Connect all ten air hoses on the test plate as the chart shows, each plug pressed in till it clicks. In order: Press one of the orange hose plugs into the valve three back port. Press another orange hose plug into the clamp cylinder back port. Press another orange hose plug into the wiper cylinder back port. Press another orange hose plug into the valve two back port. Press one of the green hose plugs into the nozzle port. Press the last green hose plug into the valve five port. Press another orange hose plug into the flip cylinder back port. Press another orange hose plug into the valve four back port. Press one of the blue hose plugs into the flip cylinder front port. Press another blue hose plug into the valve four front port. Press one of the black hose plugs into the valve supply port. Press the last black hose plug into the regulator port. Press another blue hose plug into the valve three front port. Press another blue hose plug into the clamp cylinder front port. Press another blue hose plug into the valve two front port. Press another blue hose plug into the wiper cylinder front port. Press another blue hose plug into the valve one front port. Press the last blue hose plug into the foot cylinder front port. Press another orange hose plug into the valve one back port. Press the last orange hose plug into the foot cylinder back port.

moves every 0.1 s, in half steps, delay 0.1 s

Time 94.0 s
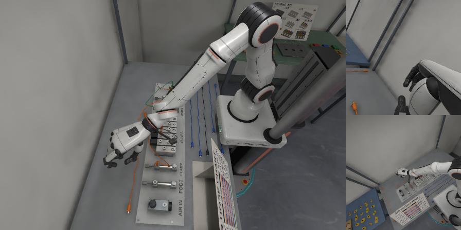C554 R455677309470588463417456465015t524541655i524593657m509562605r486557594l470555585e564564377

R518578407472532457500
R524592417474532455500
R527600433480528459500
R526602455486524465500
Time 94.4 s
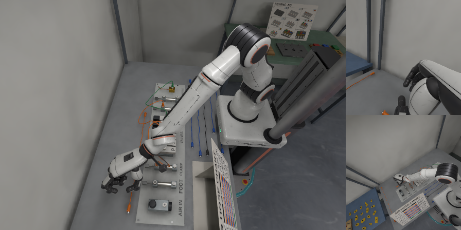C554 R459695288490586449402484493015t524541655i524593657m509562605r486557594l470555585e556574364

R521588477491518476500
R512568493496508490500
R506546500500502498500
R504522502
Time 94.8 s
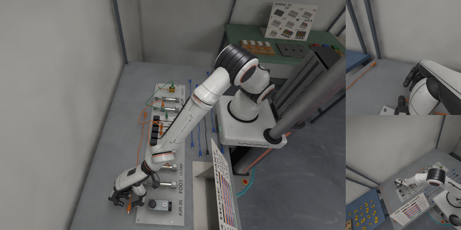C554 R463713283498584445400499503015t524541655i524593657m509562605r486557594l470555585e551583358

hold
R502498502500500500500
hold
hold
